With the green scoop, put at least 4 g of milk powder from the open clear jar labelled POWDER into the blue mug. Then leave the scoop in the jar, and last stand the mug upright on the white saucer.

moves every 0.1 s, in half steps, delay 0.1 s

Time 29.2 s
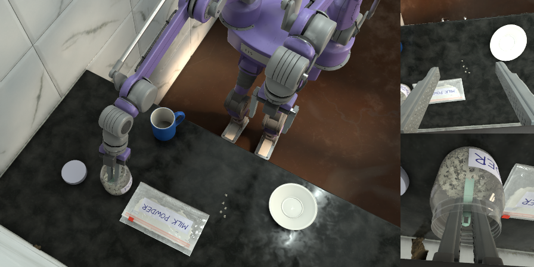C565 R440823361485591462593500463011e506743470 L548752374500600500587500451080e604712458

R501464502494500501500
R499460498497500502500
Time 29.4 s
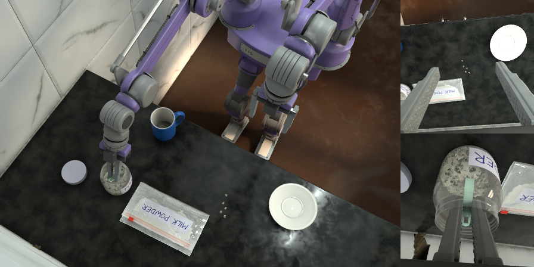C565 R440819361484590459593500463011e507741471 L548752374500600500587500451080e604712458

R496452493497500502500
R496448490497500502500
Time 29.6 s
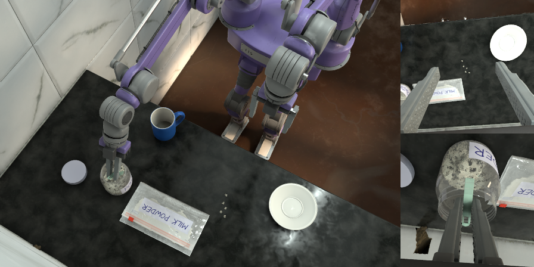C565 R440814361483589458593500463011e507739472 L548752374500600500587500451080e604712458

R496442490
R499440491498500501500
